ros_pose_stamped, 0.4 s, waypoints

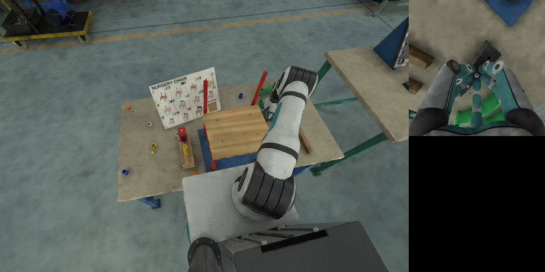R 579 -377 68, 0 -1 -100, 95 -32 0, 18, tips 0 -18 146, 17 -5 145, 9 13 145, -10 14 145, -16 -5 145. Base. Head -12 62. Camera 6 171 1033, 46 -10 -88, -21 -98 0
pose: {position: {x: 0.5794, y: -0.3768, z: 0.0684}, orientation: {x: 0.814, y: 0.581, z: -0.003, w: 0.001}}
gripper: {position: 0.0182}
thumb: {thumb_x: 0.0000, thumb_y: -0.0183, thumb_z: 0.1457}
index: {index_x: 0.0172, index_y: -0.0053, index_z: 0.1453}
middle: {middle_x: 0.0094, middle_y: 0.0126, middle_z: 0.1452}
ring: {ring_x: -0.0101, ring_y: 0.0140, ring_z: 0.1452}
little: {little_x: -0.0157, little_y: -0.0054, little_z: 0.1450}
base: {forward: 0.0000, left: 0.0000, turn_left: 0.000}
head: {pan: -0.210, tilt: 1.082}

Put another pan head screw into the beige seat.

pose: {position: {x: 0.5792, y: -0.3771, z: 0.0660}, orientation: {x: 0.814, y: 0.581, z: -0.003, w: 0.001}}
gripper: {position: 0.0163}
thumb: {thumb_x: 0.0000, thumb_y: -0.0150, thumb_z: 0.1473}
index: {index_x: 0.0149, index_y: -0.0048, index_z: 0.1470}
middle: {middle_x: 0.0087, middle_y: 0.0125, middle_z: 0.1471}
ring: {ring_x: -0.0088, ring_y: 0.0128, ring_z: 0.1469}
little: {little_x: -0.0148, little_y: -0.0043, little_z: 0.1471}
head: {pan: -0.208, tilt: 1.082}
